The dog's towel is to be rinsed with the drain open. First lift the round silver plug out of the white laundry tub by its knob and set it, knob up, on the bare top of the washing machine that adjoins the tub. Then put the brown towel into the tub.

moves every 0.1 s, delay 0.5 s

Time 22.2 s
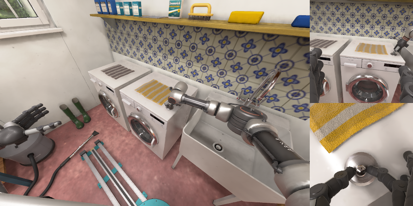C544 R532648400487593535594500535020t500480644i523577645m500517647r477577645e591585312 L380591323554507584584503446126t500576645i523426647m500426647r477426647e396639230

R502474501501503500500
R505463504501505500500i500504497r500504497
R511458509501506500500e505479505
R518458514501508500500e505476505
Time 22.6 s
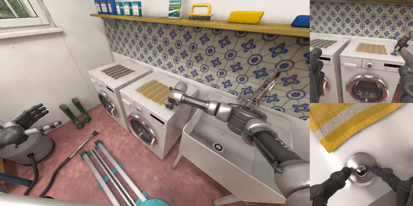C544 R532648400487593535594500535034t500473644i523592637m500525647r477592637e591585312 L380591323554507584584503446126t500576645i523426647m500426647r477426647e396639230

R524463518501508500500e503478505
R527471521500506500500
R524479519500504500500
R518486514501503500500
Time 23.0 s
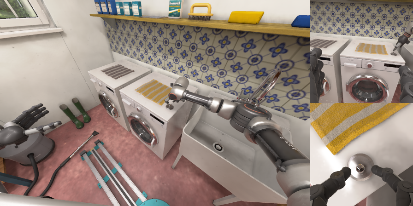C544 R533637401488592537595500531034t500473644i523602630m500525647r477602630e593581312 L380591323554507584584503446126t500576645i523426647m500426647r477426647e396639230

R511492508501502500500
R504497503
hold
hold
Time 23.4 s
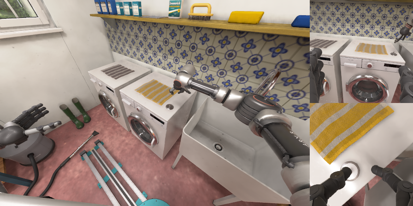C544 R543621408492592539598500520034t500473644i523603629m500525647r477603629e595571314 L380591323554507584584503446126t500576645i523426647m500426647r477426647e396639230

B500501500
B503504500
R500500500 B506508500
B509513501
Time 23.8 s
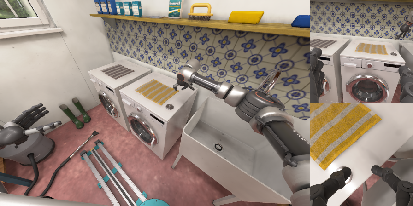C544 R548617412493592540598500518034t500473644i523603629m500525647r477603629e595569315 L380591323554507584584503446126t500576645i523426647m500426647r477426647e396639230

B513518501
B516522501
B519526501
B521530502
B524533502
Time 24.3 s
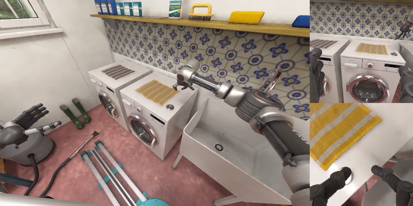C544 R548617412493591540598500518034t500473644i523603629m500525647r477603629e594569315 L379591323554507584584503446126t500576645i523426647m500426647r477426647e395639230

B527536502
B529540502
B532543502
B534546503
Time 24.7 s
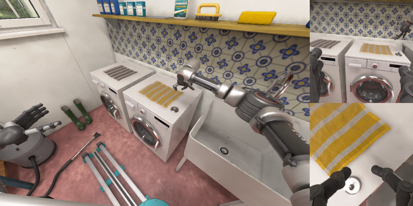C544 R548617412493592540598500518034t500473644i523603629m500525647r477603629e594569315 L380591323554507584584503446126t500576645i523426647m500426647r477426647e396639230

B535549503
B538551503
B540553503
B541555503
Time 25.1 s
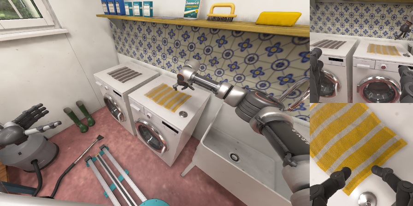C544 R548617412493592540598500517034t500473644i523603629m500525647r477603629e594569315 L380591323554507584584503446126t500576645i523426647m500426647r477426647e395639230

B542556503
B543557503
B544557503
B544558503
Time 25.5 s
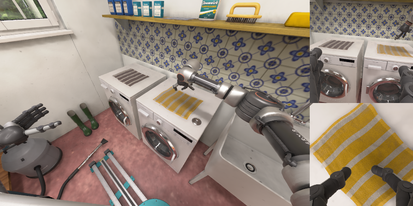C544 R548617412493591540598500517034t500473644i523603629m500525647r477603629e595569315 L380591323554507584584503446126t500576645i523426647m500426647r477426647e396639230

B544558503
B545557503
B544557503
B543557503
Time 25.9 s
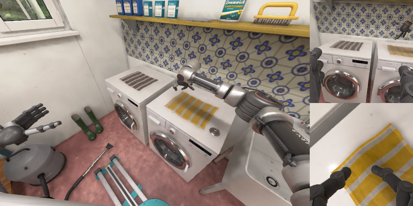C544 R548617412493592540598500517034t500473644i523603629m500525647r477603629e595569315 L380591323554507584584503446126t500576645i523426647m500426647r477426647e396639230

B543555503
B542553503
B541552503
B540549503
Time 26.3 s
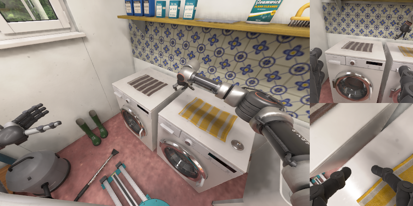C544 R548617412493592540598500517034t500473644i523603629m500525647r477603629e595569315 L380591323554507584584503446126t500576645i523426647m500426647r477426647e396639230

B538547503
B535545503
B533542502
B531538502
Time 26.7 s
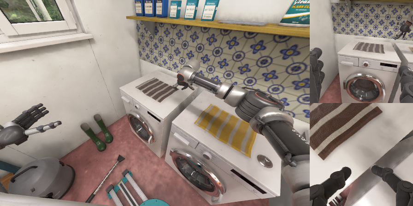C544 R548617412493592540598500517034t500473644i523603629m500525647r477603629e595569315 L380592323554507584584503446126t500576645i523426647m500426647r477426647e396639230

B529535502
B526532502
B523528501
B519524501
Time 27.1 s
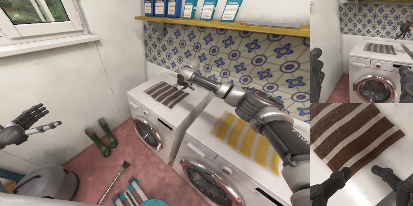C544 R548617412493592540598500517034t500473644i523603629m500525647r477603629e593569317 L380592323554507584584503446126t500576645i523426647m500426647r477426647e394639231

B516520501
B514516501
B510512501
B506508501
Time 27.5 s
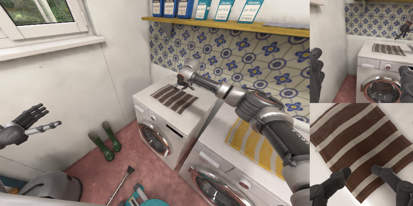C544 R548617412493592540598500517034t500473644i523603629m500525647r477603629e594569314 L380592323554507584584503446126t500576645i523426647m500426647r477426647e396639229

B503504500
hold
hold
hold
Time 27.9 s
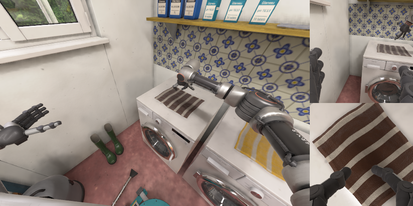C544 R548617412493592540598499517034t500473644i523603629m500525647r477603629e595569315 L380592323554507584584503446126t500576645i523426647m500426647r477426647e396639230

hold
hold
hold
hold
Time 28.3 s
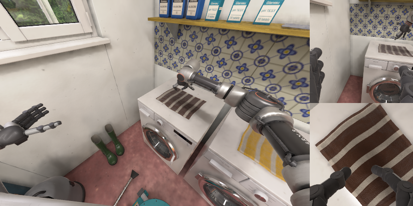C544 R548617412493592540598499517034t500473644i523603629m500525647r477603629e595569315 L380592323554507584584503446126t500576645i523426647m500426647r477426647e396639230

R503509503500501500500t500498501m500502500
R506519506500503500500t500493501m500507500
R509530509501506500500t500487500m500513500
R512538511502508500500t500485500m500515500
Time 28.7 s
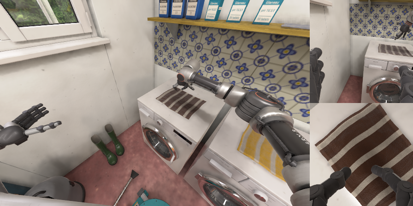C544 R548617412493592540598500517034t500473644i523603629m500525647r477603629e595569315 L380591323554507584584503446126t500576645i523426647m500426647r477426647e396639230

R513542512501507501500
R512542511501504501500
R509535508501502500500e487512500
R506527506
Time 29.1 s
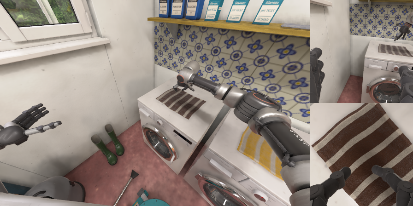C544 R549621413494592540599500515037t500472645i523603629m500527647r477603629e593571315 L380591323554507584584503446126t500576645i523426647m500426647r477426647e396639230

R504518504
R502513502
R502507501
hold
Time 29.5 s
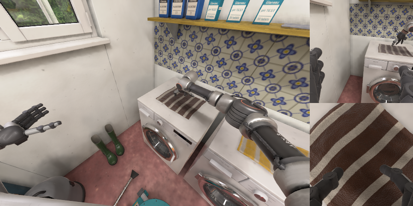C544 R555640419497591541600501506065t500458645i523603629m500541647r477603629e586580315 L380591323554507584584503446126t500576645i523426647m500426647r477426647e396639230

hold
R500500500
hold
R500502500
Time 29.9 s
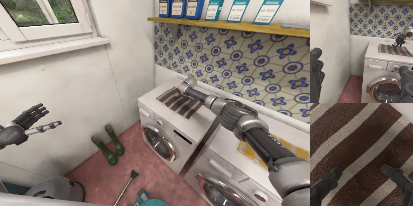C544 R557647420497591541600500505066t500457645i523603629m500541647r477603629e583582315 L380591323554507584584503446126t500576645i523426647m500426647r477426647e396639230

R500505500
R500506500
R499505500
R500505501
R500506500
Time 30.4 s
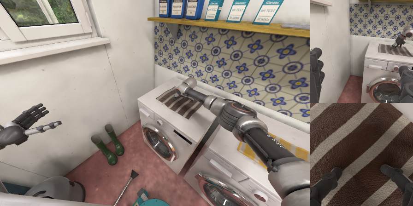C544 R557648420497591542600500505066t500457645i523603629m500541647r477603629e582583315 L380591323554507584584503446126t500576645i523426647m500426647r477426647e396639230

R500508500
R500501501m500499500
hold
hold
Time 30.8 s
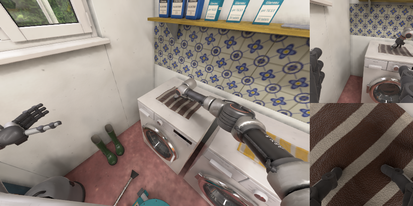C544 R557650420497591542600500506067t500457645i523603629m500542647r477603629e581584315 L380591323554507584584503446126t500576645i523426647m500426647r477426647e396639230

hold
Rt500499500
Rm500499501
Rt500504500m500496500
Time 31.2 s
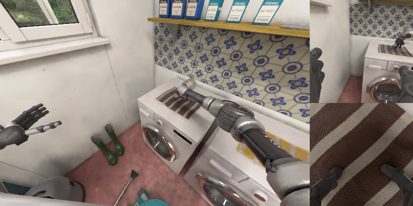C544 R557650421498591542600500505067t500457645i523603629m500542646r477603629e581584315 L380592323554507584584503446126t500576645i523426647m500426647r477426647e396639230

Rt500505500m500495500
R500502500
Rt500505500m500495500
Rt500505500m500495500
R501503500t500505500
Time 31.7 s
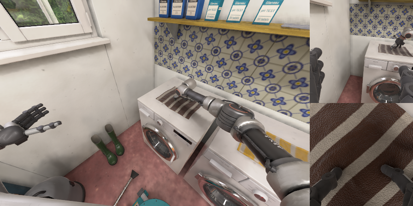C544 R557650421498591542600500505067t500457645i523603629m500542647r477603629e581584315 L380591323554507584584503446126t500576645i523426647m500426647r477426647e396639230

Rt500505500m500495500
Rt500505500m500495500
Rt500505500
Rt500505500m500495500
Rt500505500
R501503501t500505500m500496500
Rt500505500m500496501
Rt500505500m500496501
Rt500505500m500496500
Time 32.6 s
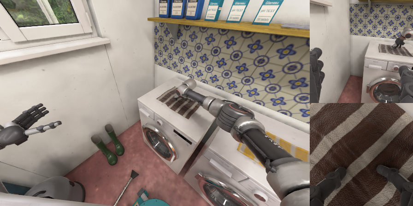C544 R557650421497591542600500506050t500466645i523603629m500533646r477603629e581584315 L380591323554507584584503446126t500576645i523426647m500426647r477426647e396639230

Rt500505500m500495500
Rt500505500m500495500
R500503500t500505500m500495500
Rt500505500m500495500
Rt500506500m500495500
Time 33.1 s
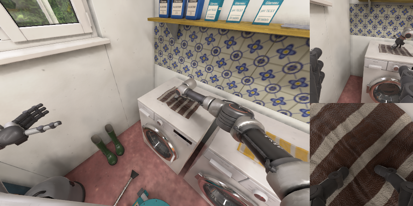C544 R557650421497591542600501505043t500470645i523603629m500530647r477603629e581584315 L380591323554507584584503446126t500576645i523426647m500426647r477426647e396639230

Rm500495500
Rt500506500m500495500
Rt500506500m500495500
R501504500m500495500
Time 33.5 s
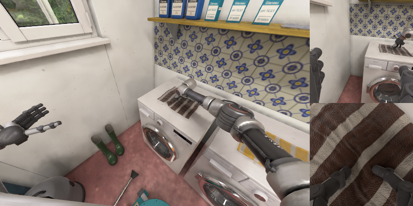C544 R557650421497591542600500505034t500474645i523603629m500526647r477603629e581584315 L380591323554507584584503446126t500576645i523426647m500426647r477426647e396639230

Rt500506500m500495500
Rt500506500m500495500
Rm500495500
R501503500t500506500m500495500
Rt500506500m500495500
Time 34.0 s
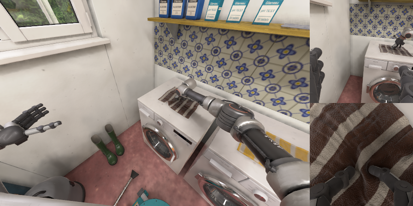C544 R556650421497591542600501506020t500481645i523603629m500519647r477603629e581584315 L380591323554507584584503446126t500576645i523426647m500426647r477426647e396639230

Rm500495500
R501504500t500506500m500495500
Rt500506500m500494500
Rt500501499m500493499
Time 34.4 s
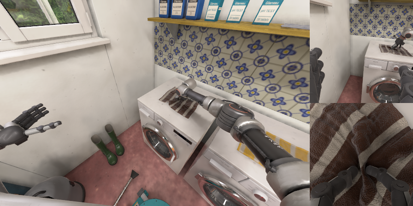C544 R556650421497591542600501506010t500486645i523603629m500514647r477603629e581584315 L380591323554507584584503446126t500576645i523426647m500426647r477426647e396639230

Rt500510495i500499501m500485493r500499501
R501504500t500523487i500496503m500467480r500496503
Rt500534479i500493506m500455466r500493506
Rt500534477m500453463
Ri500494505r500494505
Rt500533478i500494505r500494505
